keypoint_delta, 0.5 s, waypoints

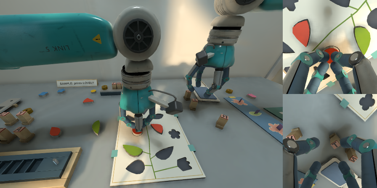R 190 160 277, 0 100 1, 7 -1 100, 46, tips 0 -30 123, 30 0 123, 0 29 123, -30 0 123. L -9 225 191, 0 100 0, 9 0 -100, 9, tips 0 11 123, 10 0 123, 0 -11 122, -10 0 122. Base. Head -10 33. Camera 259, 0 55 84, 100 0 0

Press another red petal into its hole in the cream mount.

R500500500500500495500500504t500500500i500500500m500500500r500500500 L500512500499500508500500490t500496498i494500498m500506498r505500497 B500500500
